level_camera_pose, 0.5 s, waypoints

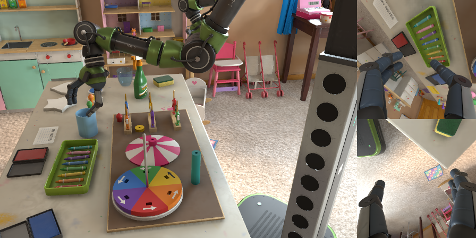R 96 532 1641, -1 100 1, -76 -2 65, 126, tips 0 -75 146, 12 74 147, -12 74 147. L -322 495 953, -46 89 -7, 80 38 -47, 55, tips 0 37 146, 12 -36 147, -12 -36 147. Base. Camera 707, 0 50 87, 100 0 0
R524633660499600501424498565126t500500500i500500500m500500500 L420624488454589493580538453055t500500500i500500500m500500500 B500500500

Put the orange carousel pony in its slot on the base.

L428624503446584493582551475027t500482496i500515497m500515497
